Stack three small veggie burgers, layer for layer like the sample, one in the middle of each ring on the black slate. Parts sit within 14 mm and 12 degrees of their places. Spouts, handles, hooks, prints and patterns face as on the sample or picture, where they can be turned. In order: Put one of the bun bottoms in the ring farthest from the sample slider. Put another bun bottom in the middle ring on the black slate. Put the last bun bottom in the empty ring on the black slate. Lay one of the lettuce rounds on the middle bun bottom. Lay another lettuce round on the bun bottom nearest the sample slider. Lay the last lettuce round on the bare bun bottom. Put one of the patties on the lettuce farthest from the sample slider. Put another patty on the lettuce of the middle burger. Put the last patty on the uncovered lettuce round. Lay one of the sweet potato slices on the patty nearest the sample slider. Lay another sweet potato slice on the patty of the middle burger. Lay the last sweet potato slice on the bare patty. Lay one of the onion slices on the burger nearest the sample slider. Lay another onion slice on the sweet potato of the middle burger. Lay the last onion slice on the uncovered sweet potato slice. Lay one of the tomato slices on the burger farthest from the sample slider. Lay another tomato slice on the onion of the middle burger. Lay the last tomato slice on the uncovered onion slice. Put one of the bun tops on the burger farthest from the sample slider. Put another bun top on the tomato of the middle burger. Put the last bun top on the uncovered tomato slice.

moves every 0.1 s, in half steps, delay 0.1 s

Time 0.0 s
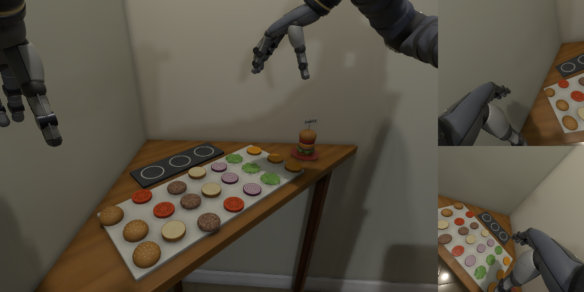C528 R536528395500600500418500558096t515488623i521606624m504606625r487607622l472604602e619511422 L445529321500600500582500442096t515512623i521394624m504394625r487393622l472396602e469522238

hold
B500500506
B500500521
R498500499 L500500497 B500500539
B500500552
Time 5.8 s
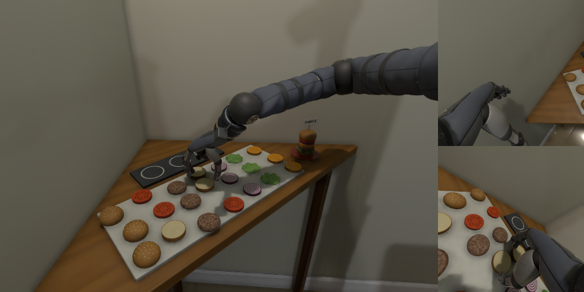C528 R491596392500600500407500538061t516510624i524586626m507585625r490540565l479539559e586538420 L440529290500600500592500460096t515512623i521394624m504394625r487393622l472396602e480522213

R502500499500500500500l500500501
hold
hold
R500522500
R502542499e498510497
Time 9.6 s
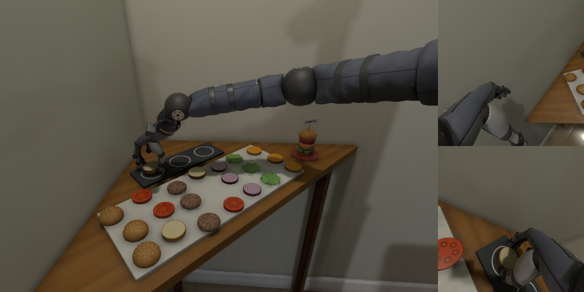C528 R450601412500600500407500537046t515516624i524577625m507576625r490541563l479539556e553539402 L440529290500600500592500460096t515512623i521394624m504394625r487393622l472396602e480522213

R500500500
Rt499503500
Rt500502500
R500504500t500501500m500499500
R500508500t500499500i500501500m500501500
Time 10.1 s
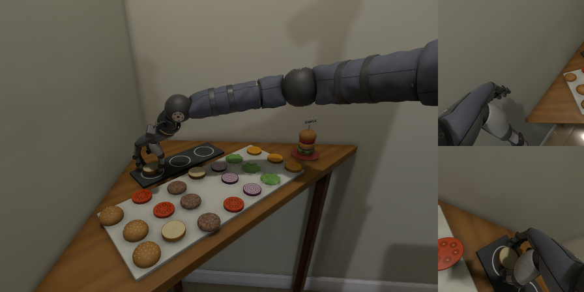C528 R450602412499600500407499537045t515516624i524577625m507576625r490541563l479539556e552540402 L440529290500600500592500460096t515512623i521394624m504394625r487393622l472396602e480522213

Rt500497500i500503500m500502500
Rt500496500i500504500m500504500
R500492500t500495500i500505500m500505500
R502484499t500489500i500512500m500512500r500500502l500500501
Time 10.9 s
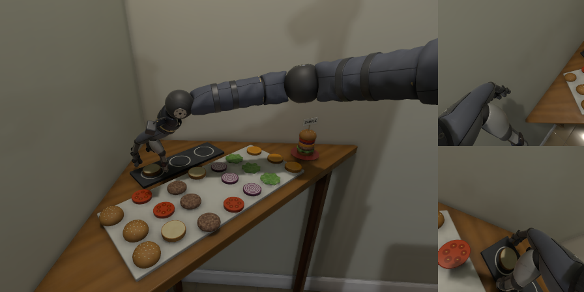C528 R452597407499600500408499538082t515498624i524596625m507595625r490541565l479539558e554538404 L440529290500600500592500460096t515512623i521394624m504394625r487393622l472396602e480522213

R535490416499506498500
R537496412499504498500
R537498412500504500500
R538498413502506499500
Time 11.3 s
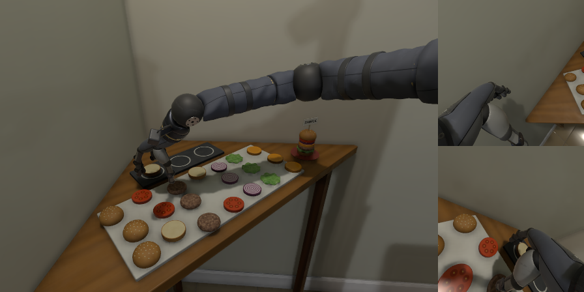C528 R459595391499600500409499541084t515497624i524596625m507596625r490540566l478539559e558538407 L440529290500600500592500460096t515512623i521394624m504394625r487393622l472396602e480522213

R540498412499506498500m499500500
R539496411499506498500
R537496412499506498500
R536498413499504498500
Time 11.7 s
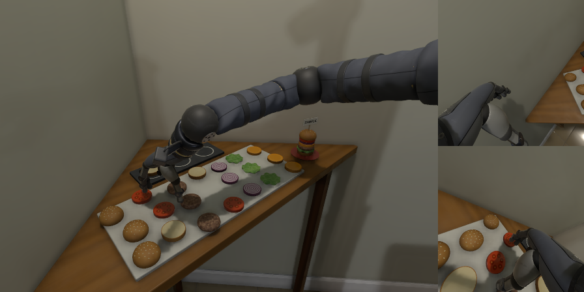C528 R468594369499600501411499546084t515497624i524596625m506596625r490540566l478539559e557540406 L440529290500600500592500460096t515512623i521394624m504394625r487393622l472396602e480522213

R533502423500504500500
R529502434500504500500
R520506454
R512510473500502497500
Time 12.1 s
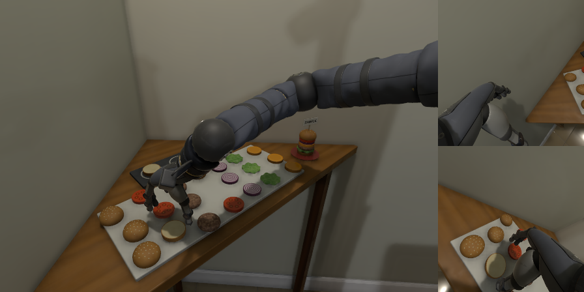C528 R475595353499600500413499549084t515497624i524596625m506596625r490540566l478539559e553542402 L440529290500600500592500460096t515512623i521394624m504394625r487393622l472396602e480522213

R506508488
R502502496500500500500
hold
hold
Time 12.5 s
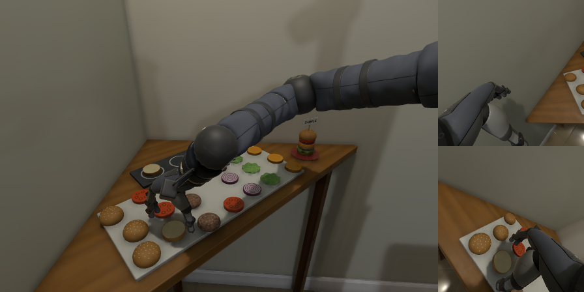C528 R476596351499600501413499549084t515497624i524596625m506596625r490540566l478539559e551544400 L440529290500600500592500460096t515512623i521394624m504394625r487393622l472396602e480522213

R501522502t500505500i500496500m500496500
R500542503t500513500i500488500m500488500
R500538500t500513500i500488500m500488500
R498520501t500512500i500488500m500488500
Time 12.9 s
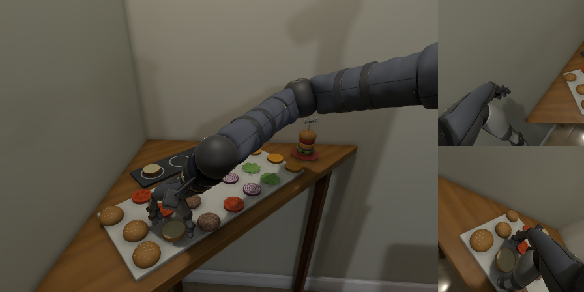C528 R476602351500600501413499549068t515505624i524588625m506588625r490540566l478539559e552546399 L440529290500600500592500460096t515512623i521394624m504394625r487393622l472396602e480522213

R500508500t500512500i500488500m500488500
R502502499t500511500i500488500m500488500
Rt500501500i500495500m500488500
Rt501501500i499500500m500501500r500500499
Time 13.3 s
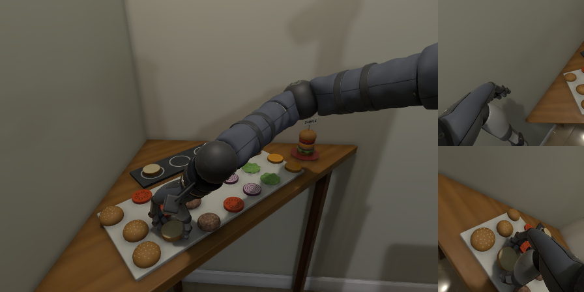C528 R476603351499600501413499549048t514514624i524578626m506577626r490540566l478539559e552547399 L440529290500600500592500460096t515512623i521394624m504394625r487393622l472396602e480522213

Rr500500498l500500498
Rm500503499
Rt500505500i500498500m500498499r500501498
Rl501500499
Rr500501499
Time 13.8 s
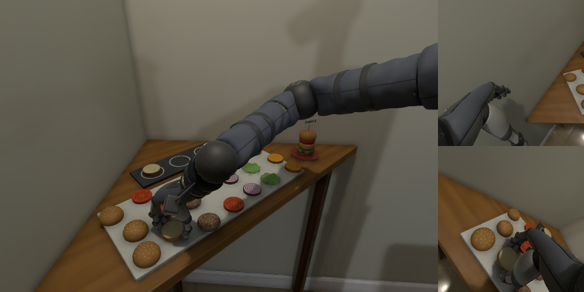C528 R476603351499600501413499549048t515514625i524578626m506577625r490541564l478539558e552547399 L440529290500600500592500460096t515512623i521394624m504394625r487393622l472396602e480522213

R500492500
R499482506
R498474520
R497472538
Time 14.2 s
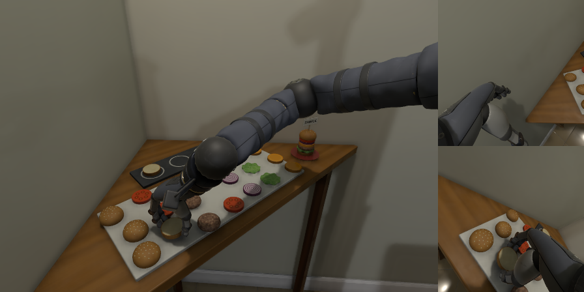C528 R476601352499600501413499549047t515514625i524577626m506577625r490541563l479539557e552546399 L440529290500600500592500460096t515512623i521394624m504394625r487393622l472396602e480522213

R494478563e528486529
R492488583
R492498593
R490500597
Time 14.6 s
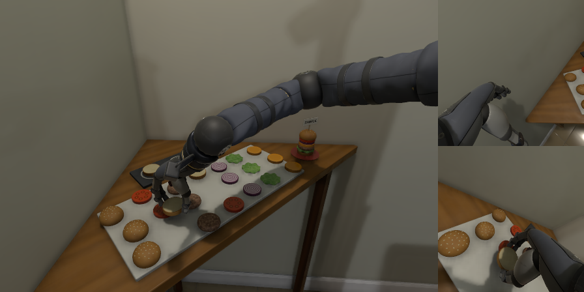C528 R475597367499600501413499549047t515515625i524577626m506576625r490541563l479539557e558542405 L440529290500600500592500460096t515512623i521394624m504394625r487393622l472396602e480522213

R490500600
R491500599
R490500597
R491500599
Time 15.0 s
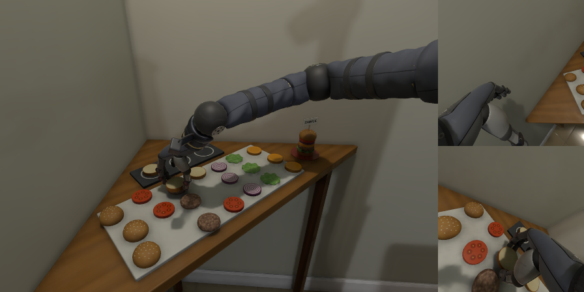C528 R473597386500600500413499549047t515515625i524577626m506576625r490541563l479539557e566539412 L440529290500600500592500460096t515512623i521394624m504394625r487393622l472396602e480522213

R491500599
R490500597t499504499i500498499m500498500
R490500597
R491502594
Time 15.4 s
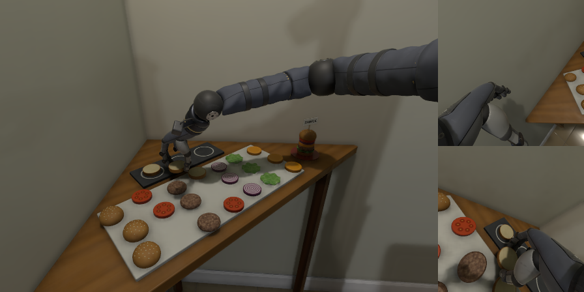C528 R471598410500600500413499549046t514515624i524576625m506576625r490541563l479539557e570537415 L440529290500600500592500460096t515512623i521394624m504394625r487393622l472396602e480522213

R493508585
R495514568
R497520541
R498520517
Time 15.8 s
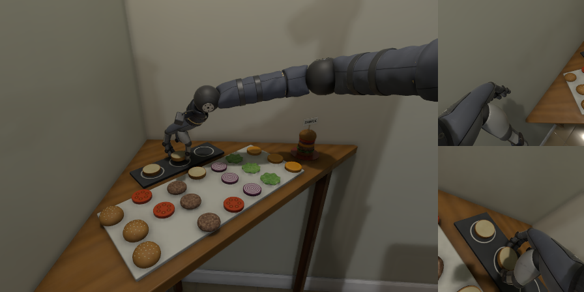C528 R469600427500600500413499549045t514516624i524576625m506576625r490541563l479539557e570536415 L440529290500600500592500460096t515512623i521394624m504394625r487393622l472396602e480522213

R498514504500500500500
hold
hold
hold
R501504502t500501500i500499500m500499500
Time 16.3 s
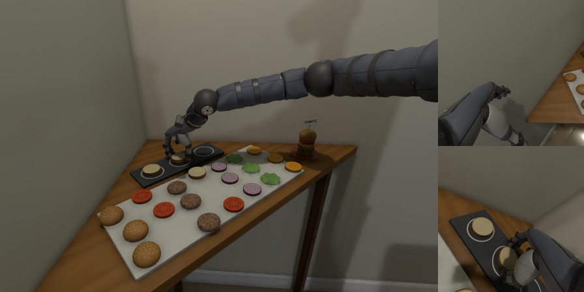C528 R469602428499600500413500549045t514516624i524576625m506576625r490541563l479539557e569537414 L440529290500600500592500460096t515512623i521394624m504394625r487393622l472396602e480522213

R501508502t500499500i500501500m500501500
Rt500498500i500502500m500502500
Rt500497500i500503500m500503500
R502492499t500496500i500504500m500504500
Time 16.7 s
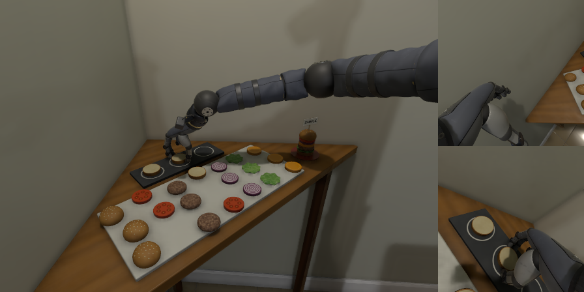C528 R469603428500600500413500549046t514515624i524577625m506576625r490541563l479539557e569538414 L440529290500600500592500460096t515512623i521394624m504394625r487393622l472396602e480522213

R502482496t500492500i500508500m500509500r500500501l500500501
R512472486500504500500t501485500i500515500m500516500r500500502
R522466470500506500500i500514500m500515500l500500502
R539470449500510500500t501491500
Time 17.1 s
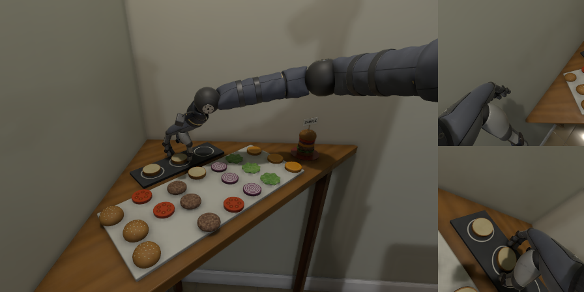C528 R470600427500600500414500550066t514506624i524587625m506587626r491541564l479539558e571536415 L440529290500600500592500460096t515512623i521394624m504394625r487393622l472396602e480522213

R552478433500512500500i500504500r500499501
R553488432500512500500
R547496440499512498500
R534506455499508498500
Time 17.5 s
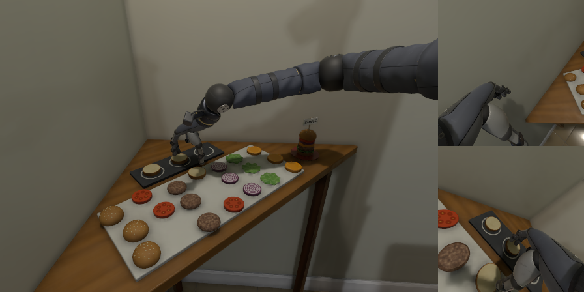C528 R480595414499600501418498557084t515497624i524596625m506596626r491540566l479539559e579535418 L440529290500600500592500460096t515512623i521394624m504394625r487393622l472396602e480522213

R519510472499504498500
R508508488
hold
hold
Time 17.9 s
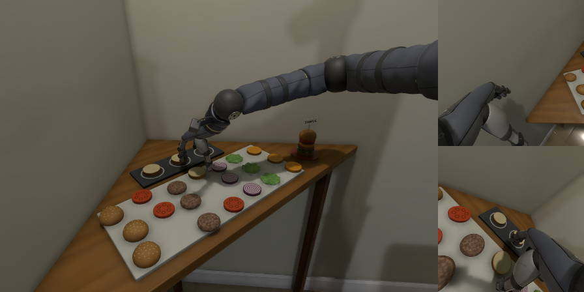C528 R485596407499600500421499561084t515497624i524597625m506596626r491540566l479539559e581536419 L440529290500600500592500460096t515512623i521394624m504394625r487393622l472396602e480522213

hold
R502520499500502500500t500509500i500491500m500492500
R503540498t500513500i500487500m500488500
R502538499t500513500i500488500m500488500
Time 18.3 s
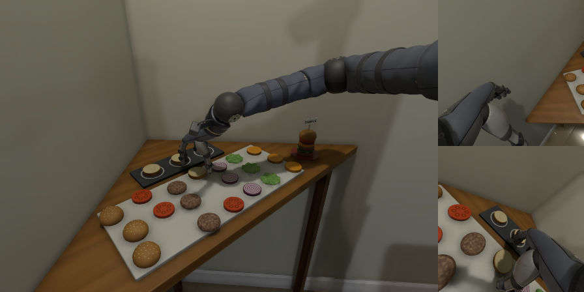C528 R485599407500600500421500561075t515502624i524591625m506592626r491540566l479539559e581536418 L440529290500600500592500460096t515512623i521394624m504394625r487393622l472396602e480522213

R499520498t500512500i500488500m500488500
R499508498t500511500i500488500m500488500
Rt500510500i500488500m500488500
Rt500499500i499500500m500500499
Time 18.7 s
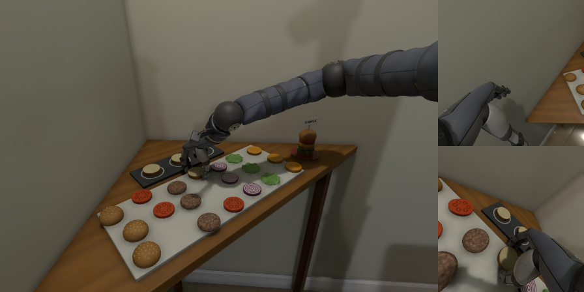C528 R485603407499600500421500561049t515514624i524577626m506578626r491540566l479539559e580539418 L440529290500600500592500460096t515512623i521394624m504394625r487393622l472396602e480522213

Rt501501500m500501499r499500499l500500499
Rr499501498l500500498
Rt500504500i500498500m500498500
Rr500500498
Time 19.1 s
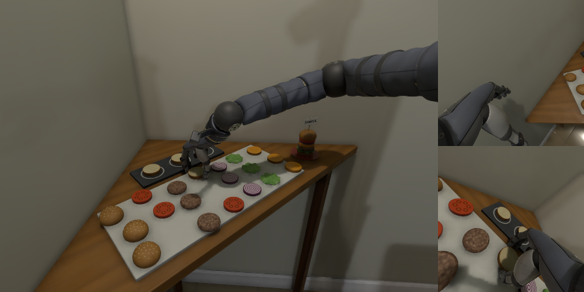C528 R485603407500600500421500561049t515513625i523578626m506578625r490541564l479539558e580539418 L440529290500600500592500460096t515512623i521394624m504394625r487393622l472396602e480522213

hold
R501498502r500500499
R501490502
R501482504
R502474522
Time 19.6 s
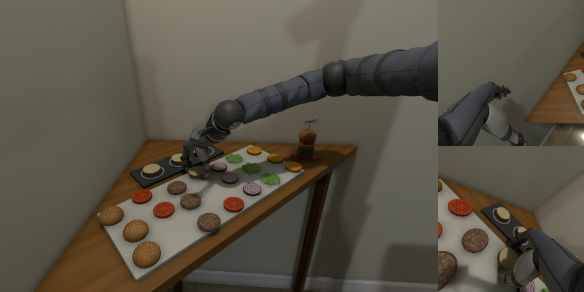C528 R485602407500600500421500561048t515514625i523577626m506577625r490540563l479539557e580538418 L440529290500600500592500460096t515512623i521394624m504394625r487393622l472396602e480522213

R502472542t501504500i500498500m500497500l500500499
R505478567
R510490589
R510498602
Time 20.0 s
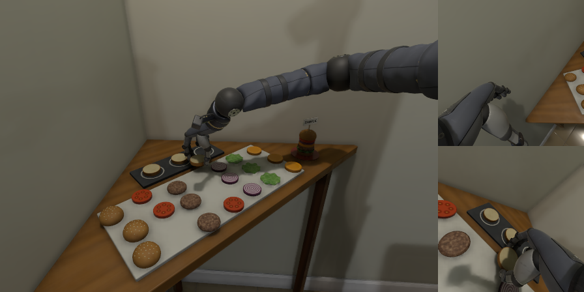C528 R486597418500600500421500561046t516515625i524576626m506576626r490541563l478539556e583535420 L440529290500600500592500460096t515512623i521394624m504394625r487393622l472396602e480522213

R508502603
R508508591
R507514573
R505520545
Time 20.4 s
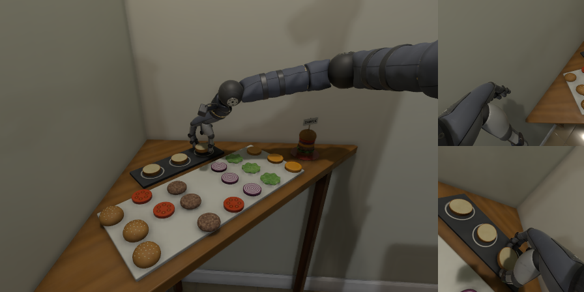C528 R488599439500600500421500561046t516515625i524576626m506576626r490541563l478539556e587534421 L440529290500600500592500460096t515512623i521394624m504394625r487393622l472396602e480522213

R502520522
R499514506
hold
R502500499
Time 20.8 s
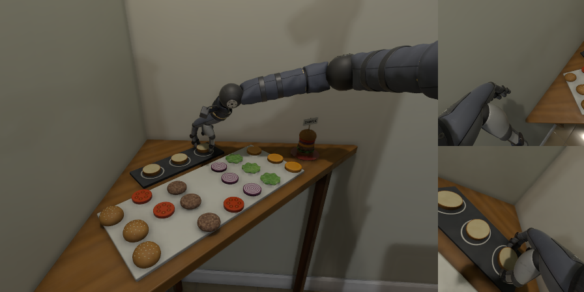C528 R488602444500600500421500561045t516515625i524576626m506576626r490541563l478539556e586535420 L440529290500600500592500460096t515512623i521394624m504394625r487393622l472396602e480522213

hold
hold
Rt499504499i500497499m500497499
R500502500t500502500i500499500m500499500
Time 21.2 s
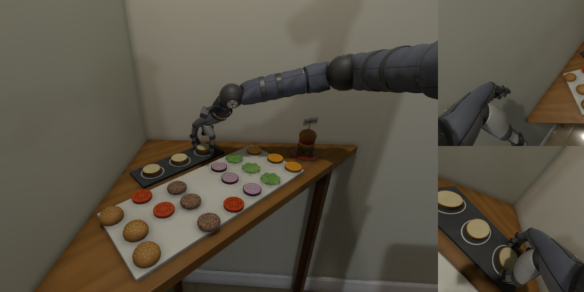C528 R488602444500600500421500561045t516515625i524576626m506576626r490541563l478539556e586535420 L440529290500600500592500460096t515512623i521394624m504394625r487393622l472396602e480522213

R500506500t500499500i500501500m500501500
R499508498t500498500i500502500m500502500
Rt500497500i500504500m500503500
R500496500t500496500i500505500m500504500
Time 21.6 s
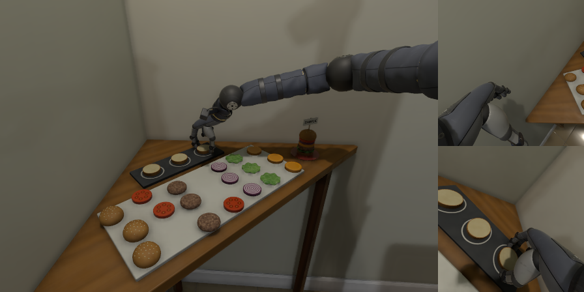C528 R488603444500600500421500561047t515514625i524577626m506577626r490541563l478539556e586535420 L440529290500600500592500460096t515512623i521394624m504394625r487393622l472396602e480522213

R500484500t500492500i500509500m500509500r500500501l500500501
R500468500i500509500m500510500r500500502l500500502
R500454500t500495500
R501458502r500500502l501500502
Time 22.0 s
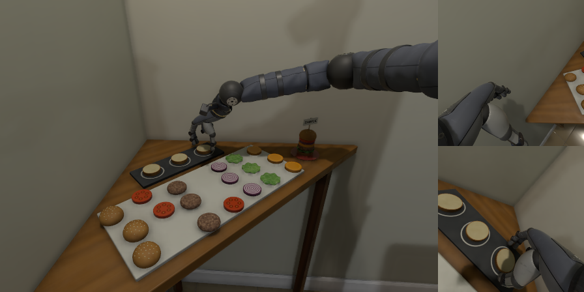C528 R488599444500600500421500561064t515507625i524586626m506587626r490540564l478539558e586534421 L440529290500600500592500460096t515512623i521394624m504394625r487393622l472396602e480522213

R500478500
R502496499r500500501
hold
R500500500
Ri500501500m500499499
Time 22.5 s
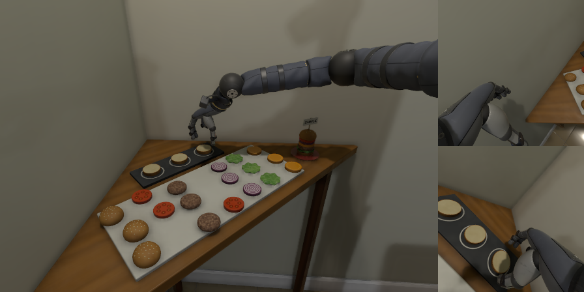C528 R488594444499600500421500561068t515505625i524588626m506588626r490540566l479539559e587532421 L440529290500600500592500460096t515512623i521394624m504394625r487393622l472396602e480522213

Rt500496500i498506500m499488496
Rt500490500i495512500m499465480
Rt500485499i494515499m500460462
Rt500487498i494511498m501471459
Rm501489474
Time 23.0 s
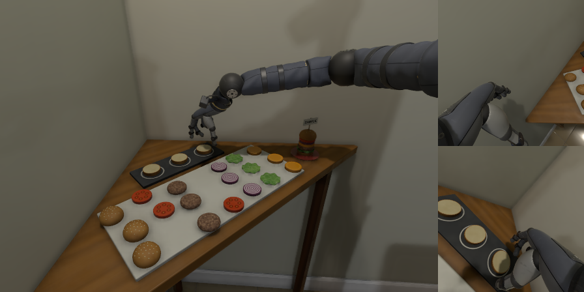C528 R488594444500600500421500561066t515498625i520598626m505562613r490540566l479539559e587532421 L440529290500600500592500460096t515512623i521394624m504394625r487393622l472396602e480522213

hold
Ri499500500m500499494
Rm500500495
R506500495502500499500t500513502i500492502
